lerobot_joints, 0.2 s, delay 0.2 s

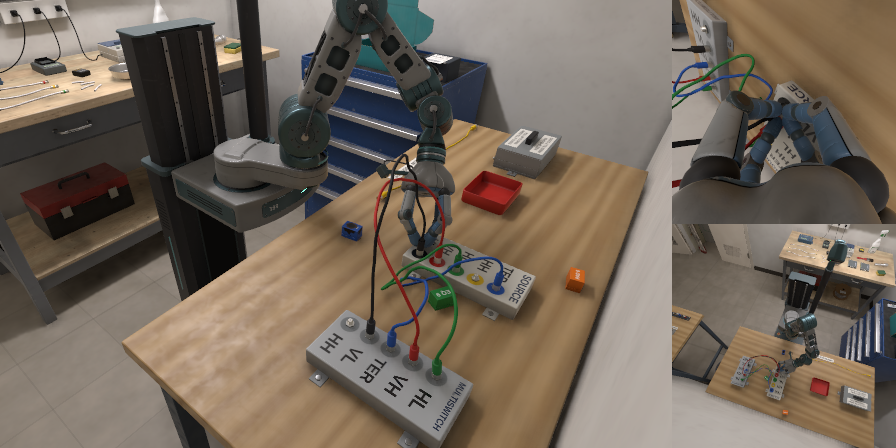R joints -18 -26 17 132 49 33 -55, 537 51 54, 31 -58 -75, 39 80 -45, 7, tips 0 -17 154, 9 0 155, 0 9 155, -15 0 155. Torso joints 583. Base. Camera 817 -604 583, -49 64 -58, 78 62 2
{"j1.pos": -17.9, "j2.pos": -26.2, "j3.pos": 16.7, "j4.pos": 132.0, "j5.pos": 49.1, "j6.pos": 32.9, "j7.pos": -55.1, "grip.pos": 4, "thumb_x.pos": 0.0, "thumb_y.pos": -16.6, "thumb_z.pos": 153.9, "index_x.pos": 9.5, "index_y.pos": 0.0, "index_z.pos": 155.0, "middle_x.pos": 0.0, "middle_y.pos": 9.4, "middle_z.pos": 155.0, "ring_x.pos": -15.3, "ring_y.pos": 0.0, "ring_z.pos": 154.5, "t1.pos": 582.7, "forward.pos": 0.0, "left.pos": 0.0, "turn_left.pos": 0.0}

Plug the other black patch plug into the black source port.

{"j1.pos": -21.1, "j2.pos": -26.9, "j3.pos": 12.4, "j4.pos": 131.0, "j5.pos": 51.1, "j6.pos": 38.9, "j7.pos": -55.9, "grip.pos": 21, "thumb_x.pos": 0.0, "thumb_y.pos": -27.0, "thumb_z.pos": 157.9, "index_x.pos": 25.2, "index_y.pos": 0.0, "index_z.pos": 157.3, "middle_x.pos": 0.0, "middle_y.pos": 26.1, "middle_z.pos": 157.2, "ring_x.pos": -28.1, "ring_y.pos": 0.0, "ring_z.pos": 158.3, "t1.pos": 583.3, "forward.pos": 0.0, "left.pos": 0.0, "turn_left.pos": 0.0}
